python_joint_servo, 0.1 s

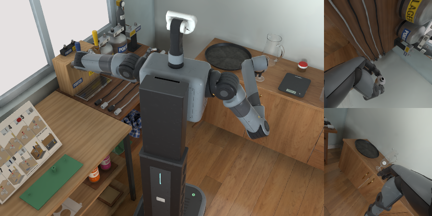R joints -1 37 -1 127 28 -83 22, 512 -325 211, 0 0 -100, 100 0 0, 96, tips 17 -13 122, 29 106 123, 6 107 125, -18 107 121. L joints 10 82 -56 119 -46 -50 -61, 552 309 256, 92 0 40, -40 -8 91, 8, tips 16 -28 123, 25 -62 125, 6 -45 64, -14 -43 57. Torso joints 724. Base. Camera -1064 -322 1395, 69 24 -68, 32 -95 -1
right.servo_j([-0.013, 0.642, -0.021, 2.213, 0.485, -1.452, 0.380])
right.gripper.move(0.096)
right.move_thumb(0.017, -0.013, 0.122)
right.move_index(0.029, 0.106, 0.123)
right.move_middle(0.006, 0.107, 0.125)
right.move_ring(-0.018, 0.107, 0.121)
left.servo_j([0.182, 1.426, -0.976, 2.080, -0.798, -0.869, -1.067])
left.gripper.move(0.008)
left.move_thumb(0.016, -0.028, 0.123)
left.move_index(0.025, -0.062, 0.125)
left.move_middle(0.006, -0.045, 0.064)
left.move_ring(-0.014, -0.043, 0.057)
torso.move(0.724)
base.move(0.000, 0.000, 0.000)

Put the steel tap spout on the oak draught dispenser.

left.servo_j([0.104, 1.491, -1.026, 2.035, -0.893, -0.843, -1.079])
left.gripper.move(0.000)
left.move_thumb(0.022, -0.055, 0.113)
left.move_index(0.023, -0.035, 0.112)
left.move_ring(-0.013, -0.042, 0.056)
